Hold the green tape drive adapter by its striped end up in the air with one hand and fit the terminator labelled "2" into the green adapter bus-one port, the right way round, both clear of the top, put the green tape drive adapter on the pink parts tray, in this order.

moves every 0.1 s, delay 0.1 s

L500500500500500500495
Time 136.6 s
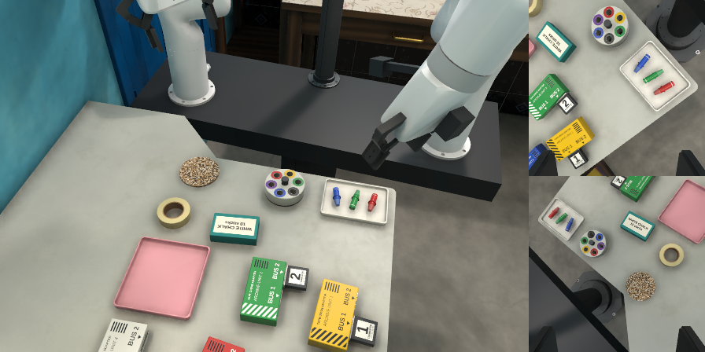C549 R469606415529592475411516457089e445568536 L548627369471596505579520558089e632560450

R501503496500501500500 L499500500501498500500
R503507490501502501500 L498499499503495500492
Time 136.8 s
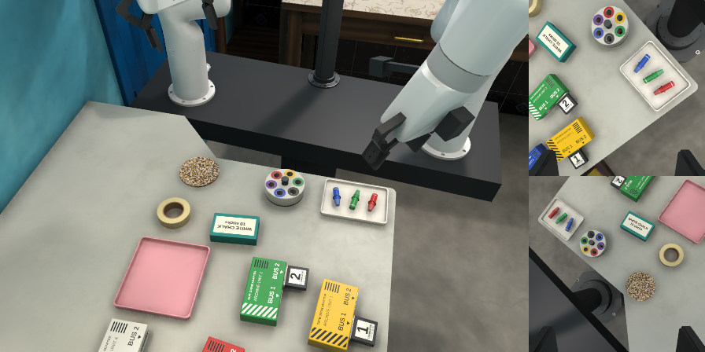C549 R469606415529592475411516457089e445568536 L548627369471596505579520558085e632560450

R506513481503504501500 L497498498506492500500
R509516474503505502500 L497498497508488500495
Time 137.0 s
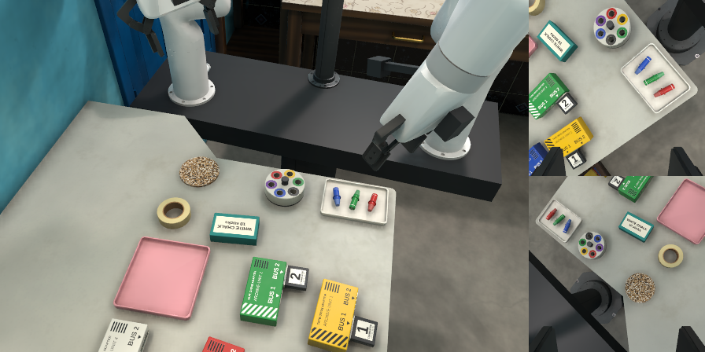C549 R470608413528593475410516459089e445567535 L548627369471595507577519561080e631559449

R511521467503506502500 L495497496510486500500
R512524463504507503500 L495497496512484499496
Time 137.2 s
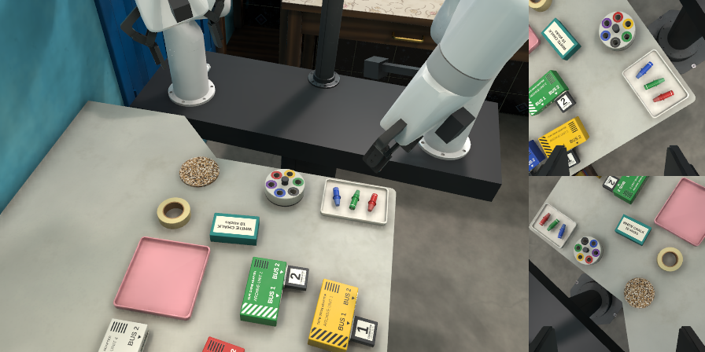C549 R472613406526594477408516463089e447562526 L547627368470595511569514571075e628558448

R512526460504508503500 L494497495512484499500
R513526459504508503500 L494498496512483500495
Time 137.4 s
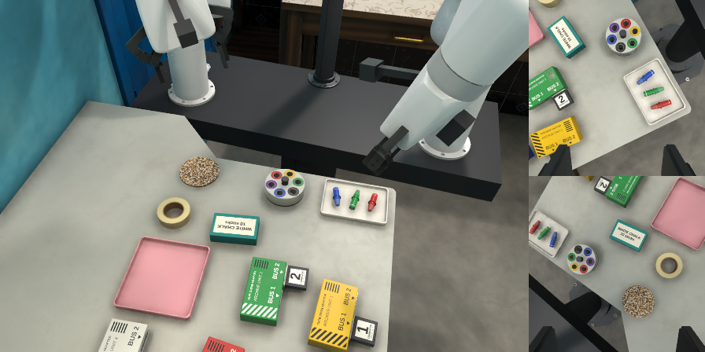C549 R474618398522595479406515469089e449559517 L546626367469594515561507579071e624558446

R513526460504508503500 L494497496511483500500
R513526459504508503500 L494496496512483500495
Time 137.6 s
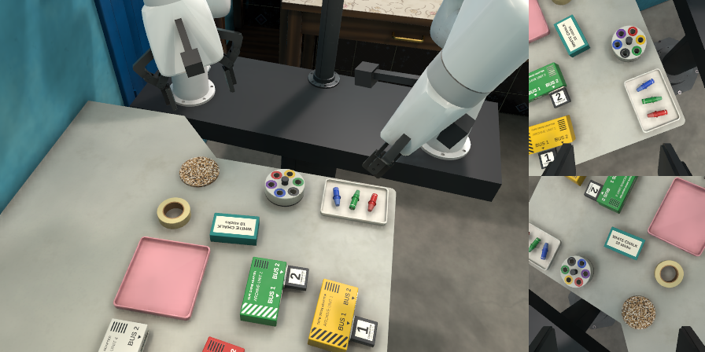C549 R476621392520596480405515473089e450558512 L545626367468593518554503584067e623557446

R514526460504508503500 L494496496512483500500
R513526460503508503500 L494497496512484500495
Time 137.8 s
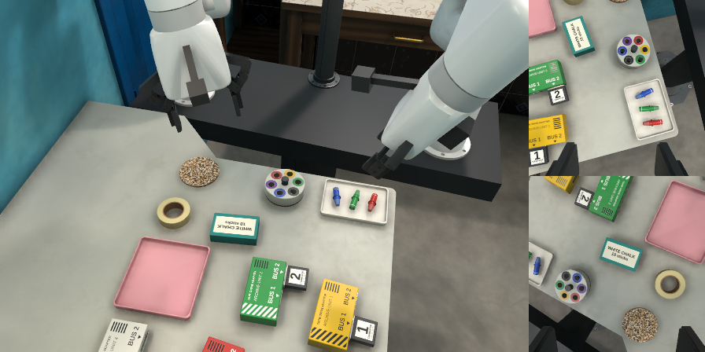C549 R479627384517597482403513479089e452556502 L544625366466591521544495590062e620557444

R513525459503508503500 L494497496512484500500
R513526459504508502500 L494497496512484499496
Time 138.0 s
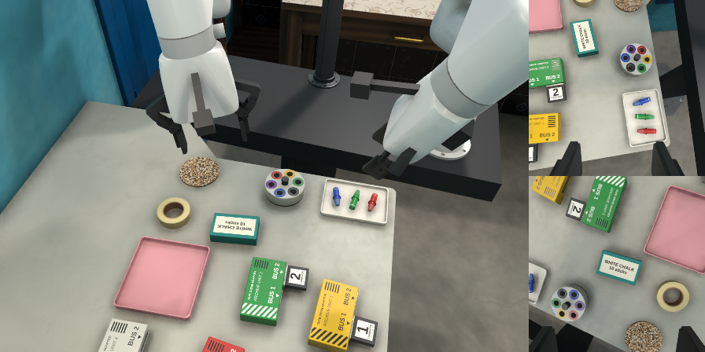C549 R482633374514598484402512486089e454557488 L542624365463589525531486594057e617557442

R514527459504508502500 L494497495512483500500
R514526460504508503500 L494497496512483500495
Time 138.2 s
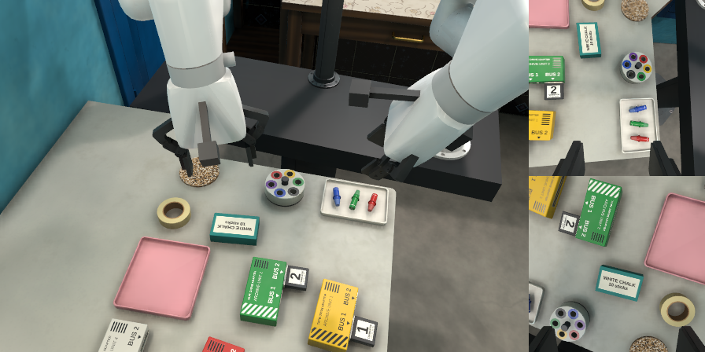C549 R484637368512598487401511490089e455558482 L541624364461588527523480595053e615557442

R513525460503508503500 L494497496512483500500
R513526459504508503500 L494496495512483500495
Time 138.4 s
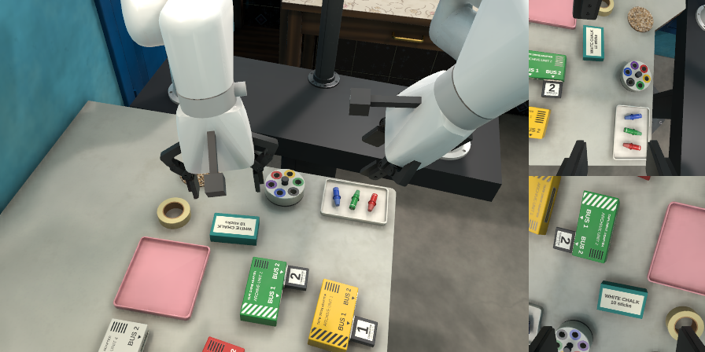C549 R487643358509599489400509497089e458563467 L540623363457585530509471595048e613557440

R512526460504508503500 L494496495511484500500
R513526459504508503500 L493497496512484500496
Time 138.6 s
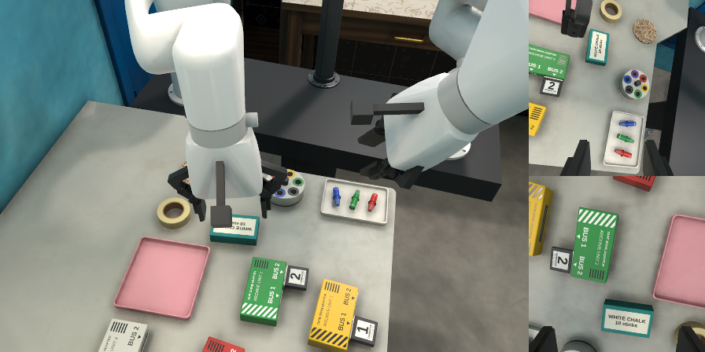C549 R490648350507599492400507503089e460568457 L539622362453583532498463593043e611557439

R514526460504507503500 L494497496512483500500
R513526460504507503500 L494497496512483499495
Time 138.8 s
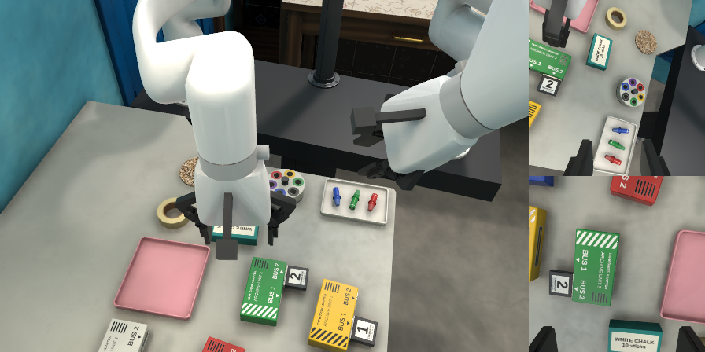C549 R493653343504600495400505508089e463575448 L537621362450580533488456589040e610557438

R512524463503507503500 L495496496511484500500
R511520468503506502500 L494497496510486500495
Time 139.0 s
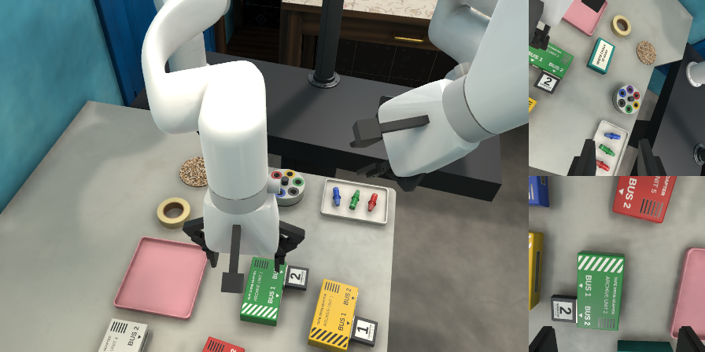C549 R495658335502600498401502513089e466585439 L536621361446578533478449583035e609557438

R508515474502505502500 L496498497508488500500
R506510481501504501500 L497499498506491500500
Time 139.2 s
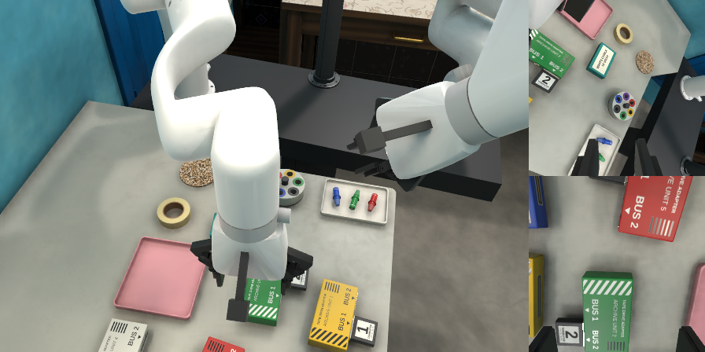C549 R496661330501600500401501517089e468595433 L535620360444576533471445578030e609557438

R504507489 L498499499503495500500
hold
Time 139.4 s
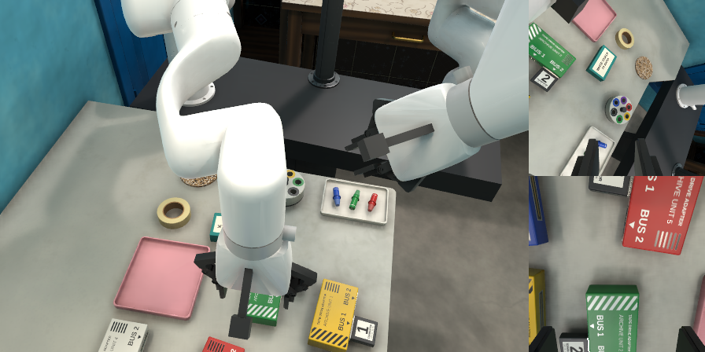C549 R498663328500600500402500519089e469601430 L535620360442575532467442575030e609557438

L499500500500500500500
hold
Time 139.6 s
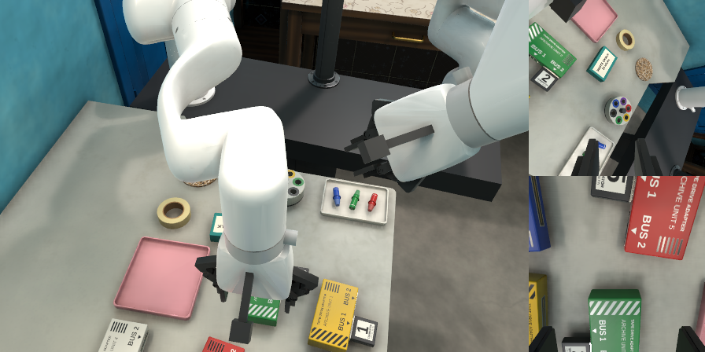C549 R497663327500600500402500519089e469602430 L535620360442575532467442575030e609557438

hold
R501506500500500500487
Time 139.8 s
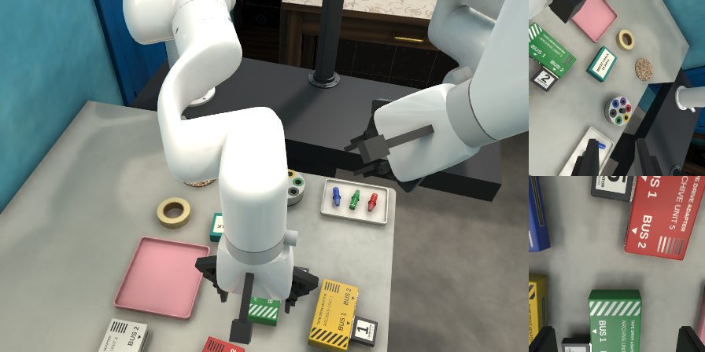C549 R497663327500600500402500519089e469602430 L535620360442575532467442575030e609557438

R501513500
R501523501
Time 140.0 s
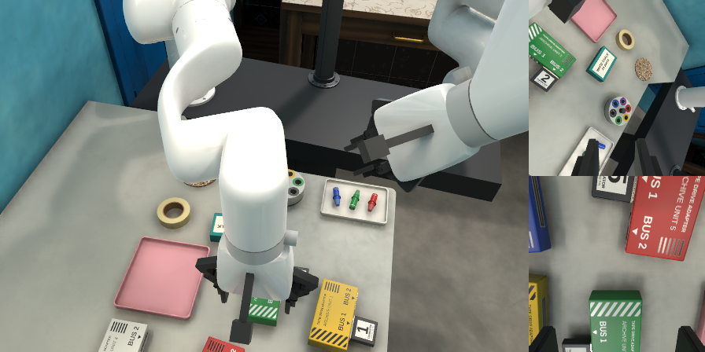C549 R498665327500600500402500519078e469602430 L535620360442575532467442575030e609557438

R501526500
R501526500
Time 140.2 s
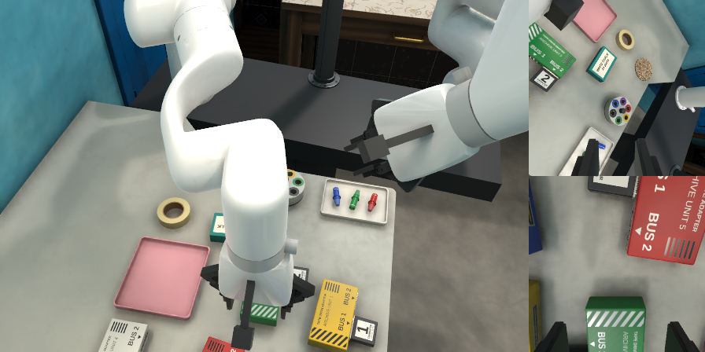C549 R498670327500600500402500519076e469602430 L535620360442575532467442575030e609557438

R501526500
R500522500
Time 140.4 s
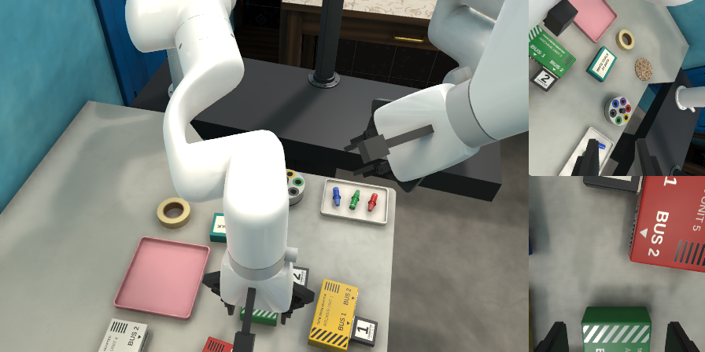C549 R498675327500600500402500519076e469603430 L535620360442575532467442575030e609557438

R500514500
R500507500
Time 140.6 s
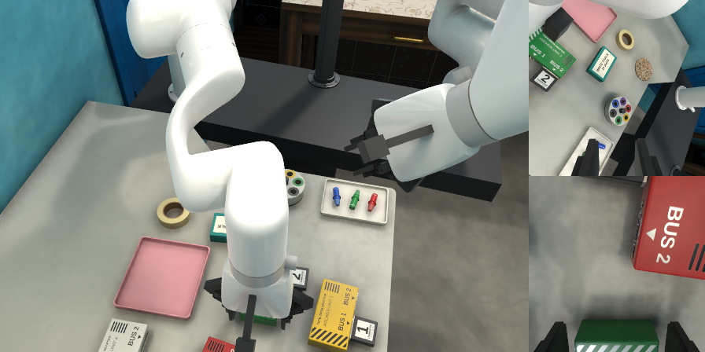C549 R498678327500600500402500519076e469603430 L535620360442575532467442575030e609557438

hold
hold
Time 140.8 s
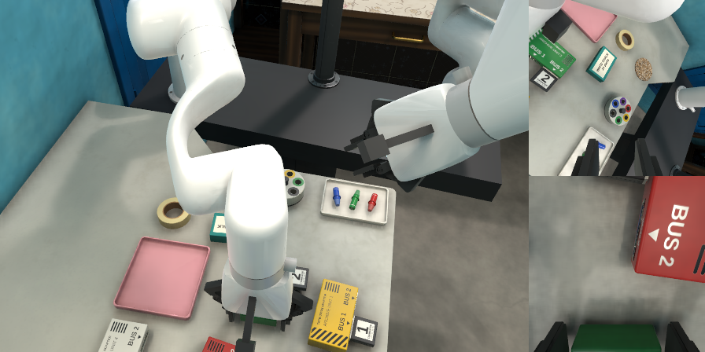C549 R498679327500600500402500519076e469603430 L535620360442575532467442575030e609557438

hold
R500499500500499500460
R500499500500499500460
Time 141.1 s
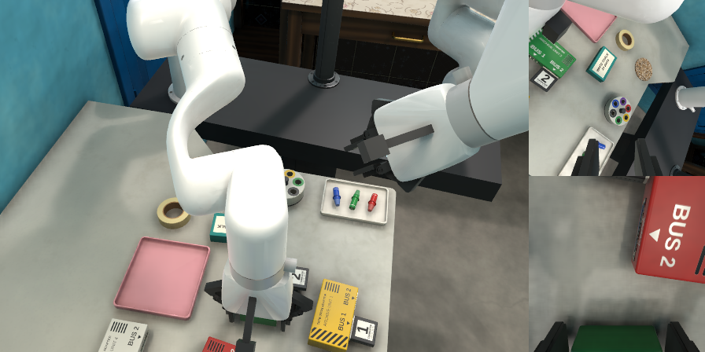C549 R498679327500600500402500519076e469603430 L535620360442575532467442575030e609557438

R500500500500500500460
R500500500
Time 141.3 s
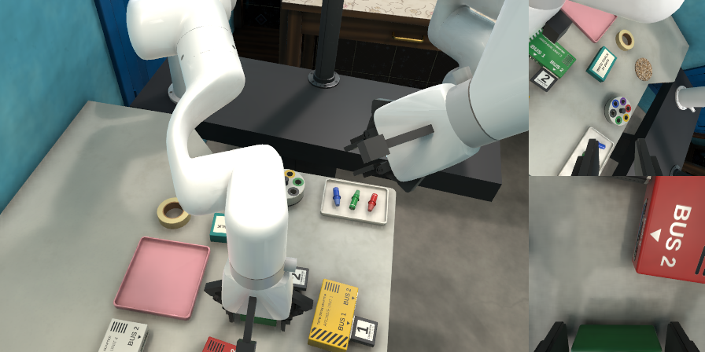C549 R498679327500600500402500518075e469603430 L535620360442575532467442575030e609557438

hold
R500500500500500500460
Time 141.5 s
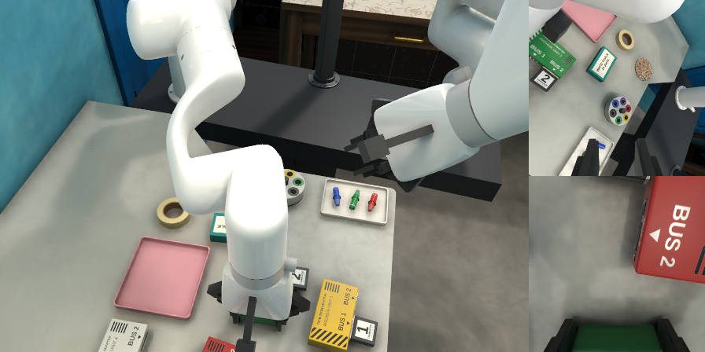C549 R498679327500600500402500518059e469603430 L535620360442575532467442575030e609557438

R500500500500500500490
R500500500500500500490
R500498500500500500490 L500500500501499500500
R500490499499500498500 L498501501502497500500
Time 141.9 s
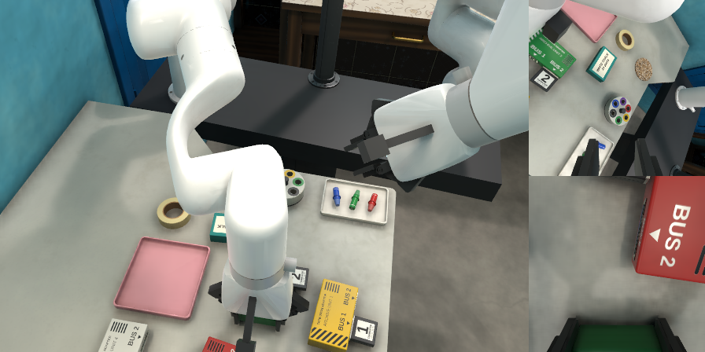C549 R498679327500600500402500518059e469603430 L535620360442575532467442575030e609557438

R501480500499501494500 L495503501504494500500
R500467501497502490500 L491505503506491500500
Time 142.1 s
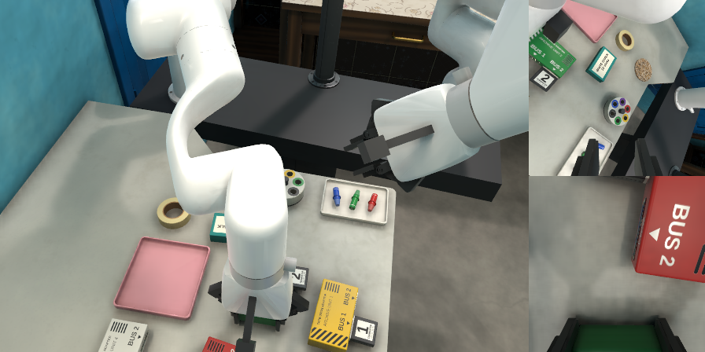C549 R498679327501600500402501518059e469603430 L535620360442575532466442574030e609557438

R499461505497502487500 L488507504508489500500
R497464513497502484500 L487509505510486499500
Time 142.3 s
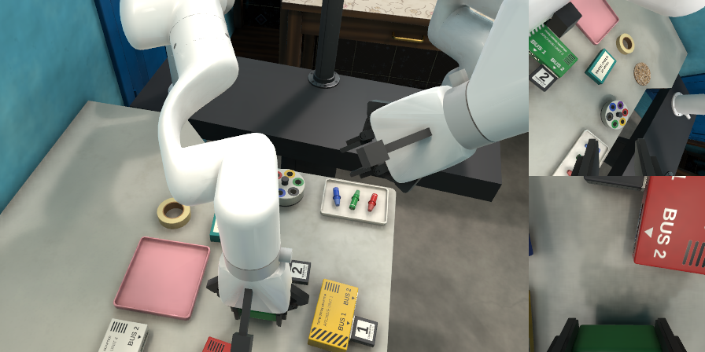C549 R498671328509600497402509520059e465594433 L532621360440573532461438568030e609557438

R496468520496503481500 L486509504511485500500
R494475526496503480500 L486510504511484500500
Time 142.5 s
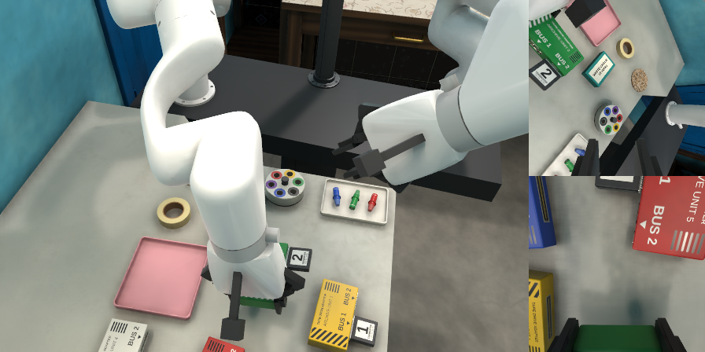C549 R498664330519598495404520521059e460585438 L530623361437571531454434559030e609557438

R494477528496503480500 L485510504511484500500
R494478529496503480500 L485510504510484500500
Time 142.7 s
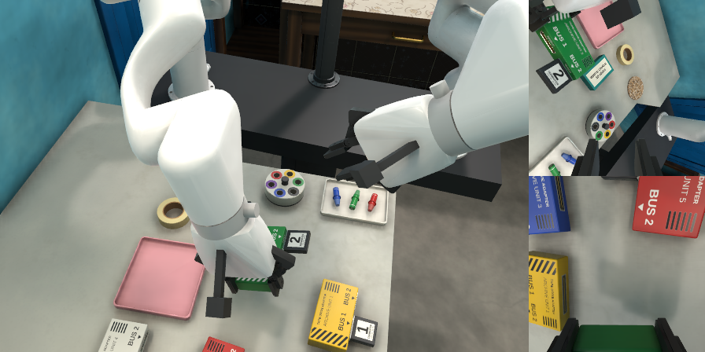C549 R497660334529595492407530522059e458581442 L528625362434569530450430551030e609557439

R493479529496503481500 L485510504510484500500
R492480526496502482500 L487508504509486500500
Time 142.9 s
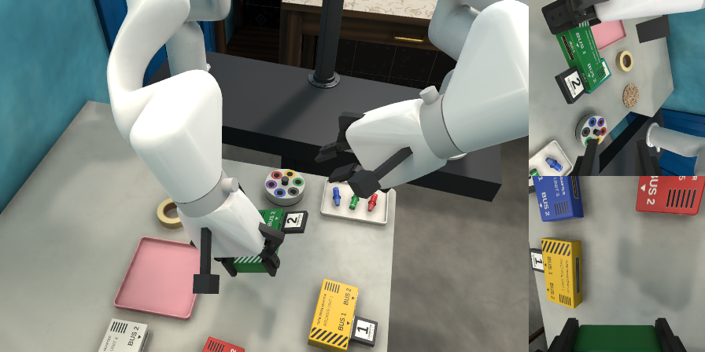C549 R495655341544589487414546523059e451571452 L524627363431567527444427538030e610557439

R495483522497502484500 L489507503508487500500
R496488517498501487500 L492506502507490500500
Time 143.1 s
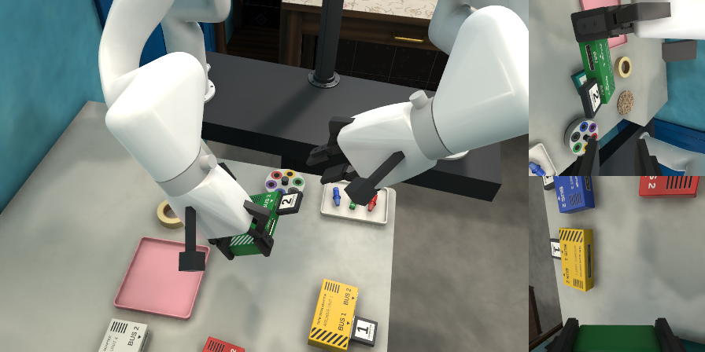C549 R494651346553583484420556522059e449568457 L522629363429565525441425528030e610557440

R497491512498501491500 L494504503505493500500
R499495507 L497502500
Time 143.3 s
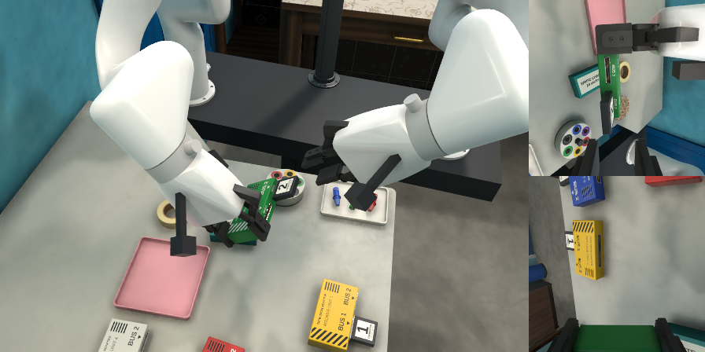C549 R493649349560578482425562522059e448566460 L520630364427564523439423521030e610557440

hold
hold
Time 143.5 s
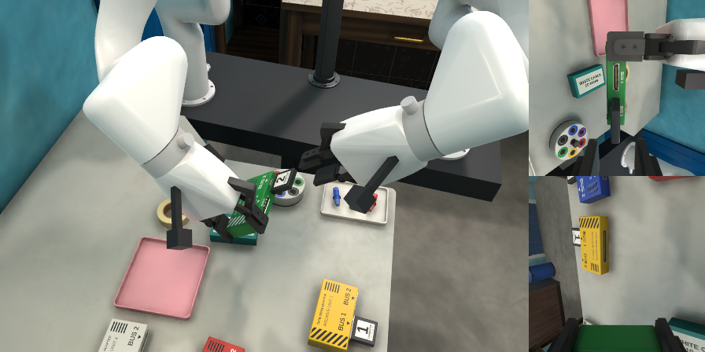C549 R493648350561576481427564522059e448565461 L519630364427564522439423518030e611557440

hold
hold
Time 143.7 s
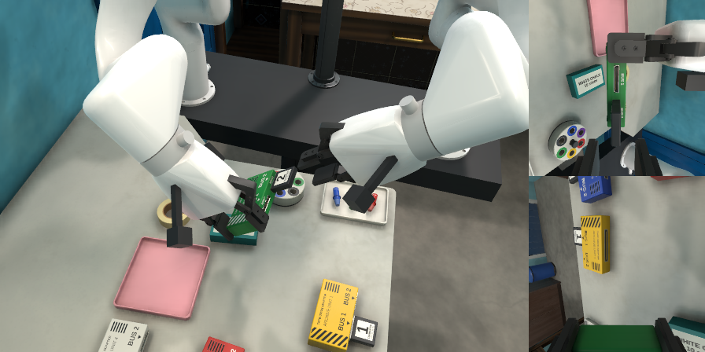C549 R493648350561577481427564522059e448565461 L519630364427564522439423518030e611557440

L497504501500500500494
L492508502
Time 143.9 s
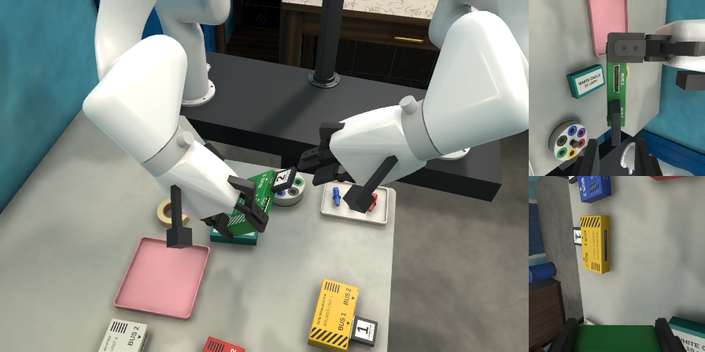C549 R493648350561577481427564522059e448565461 L519630364427564522439423518030e611557440

L486513504
L483515505
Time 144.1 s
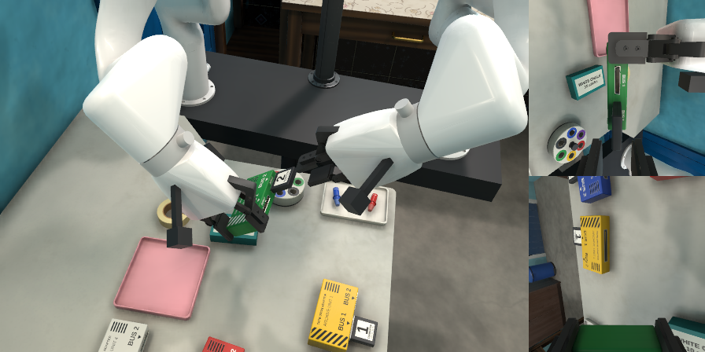C549 R493648350561577481426564522059e448565461 L517632365427564523438423518024e610557440

L482516505
L483516505
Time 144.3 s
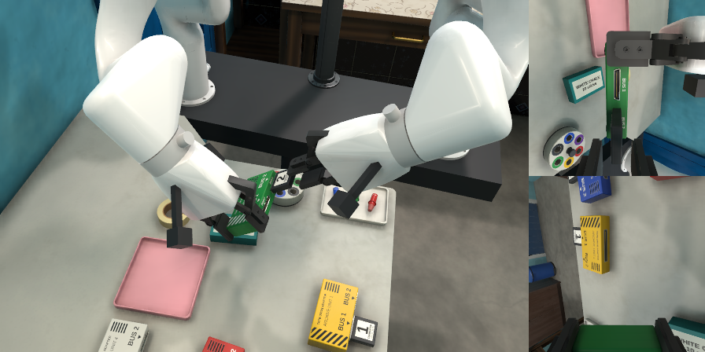C549 R493648350561577481426564522059e448565461 L514635365427564523439423518024e607557439

L487512504
L491508503499500500500
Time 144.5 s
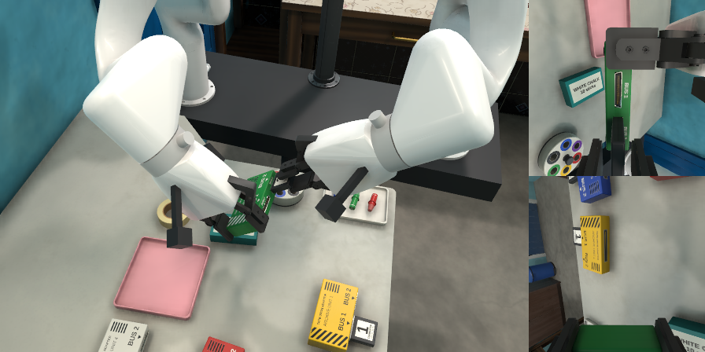C549 R493648350561577481426564522059e448565461 L510638366427564523438423518024e604557437

L494504502
hold
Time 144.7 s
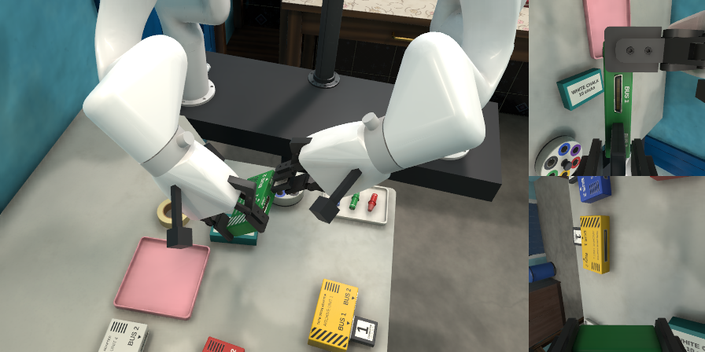C549 R493648350561577481426564522059e448565461 L509639367427564522439423519024e603557437

hold
L501500500500500500476
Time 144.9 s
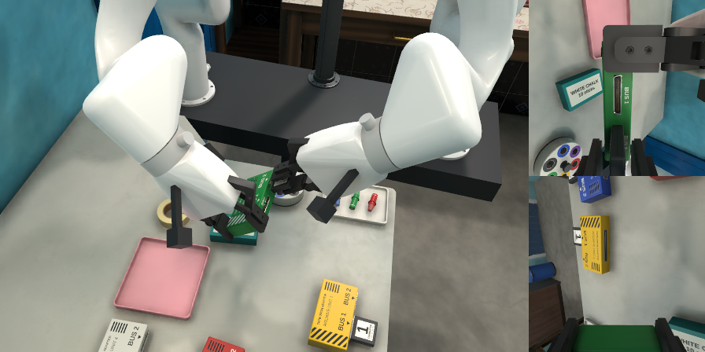C549 R493648350561577481426564522059e448565461 L509640367427564522438423519024e603557437

hold
L500500500
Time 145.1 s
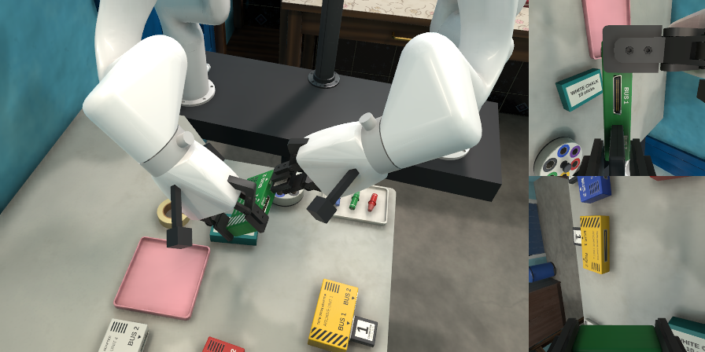C549 R493648350561577481426564522059e448565461 L509640367427564522439423519010e603557437

hold
hold
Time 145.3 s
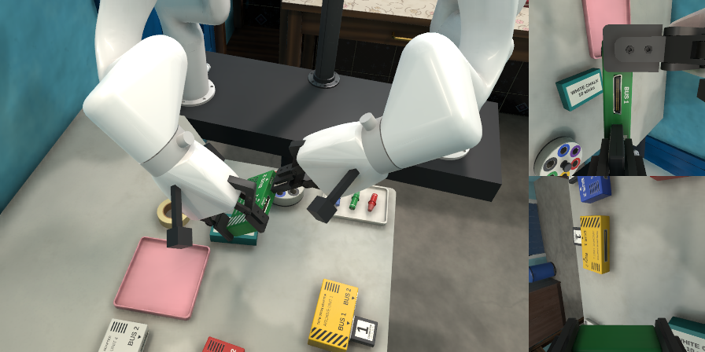C549 R493648350561577481427564522059e448566461 L509639367427564522439423519009e603557437

hold
R498501500 L502498499498498501500
R496502501500499500500 L503497498497496501500
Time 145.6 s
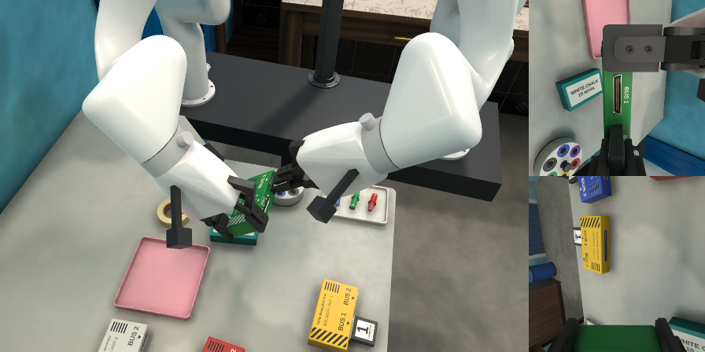C549 R493648350562577481427564522059e448566461 L509639367427564522439423519009e603557437

R495504501500499501500 L504496497496494502500
R493505501 L504495495496494502500
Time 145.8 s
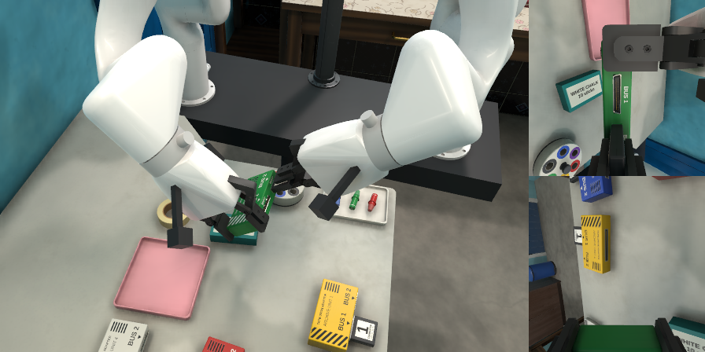C549 R493648350562576481426564521059e448566461 L509639367426564518439423519009e605557438

L505495494499499501500
L505494492503504499500
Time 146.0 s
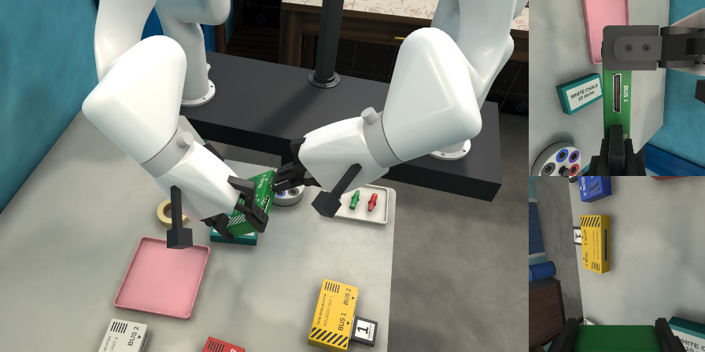C549 R493648350562577481426564521059e448566461 L509639368425564516439423519009e606557439

L505494491506507498500
R493505501 L505495492506507498500
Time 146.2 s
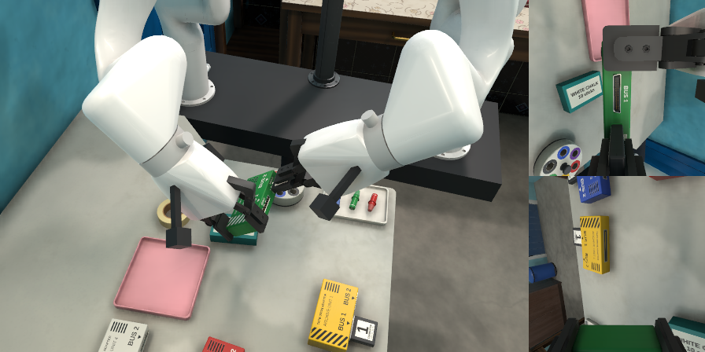C549 R493648350562577481427564523059e448565461 L509639367427564524439423519009e602557437

L504495494502502500500
L505495495497496501500
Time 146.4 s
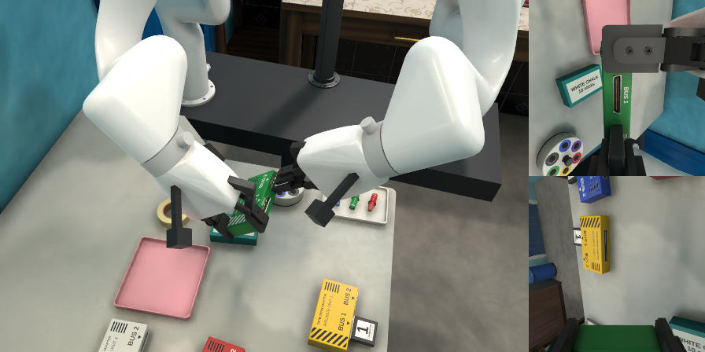C549 R493648350562577481427564523059e448566461 L509639366429564528439423519009e600558435

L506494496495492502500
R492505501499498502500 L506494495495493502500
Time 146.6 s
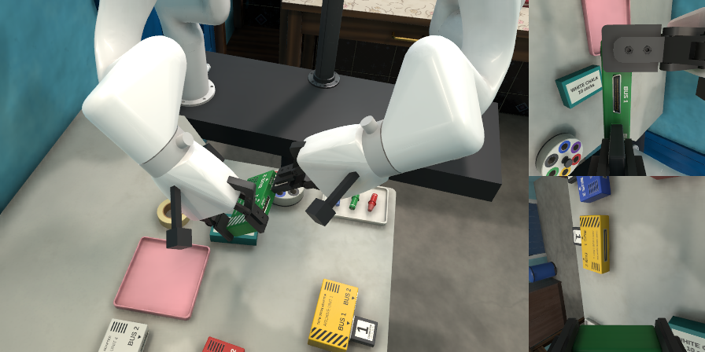C549 R493648350562577481427564523059e447566461 L509639367427564523439423519009e603557437

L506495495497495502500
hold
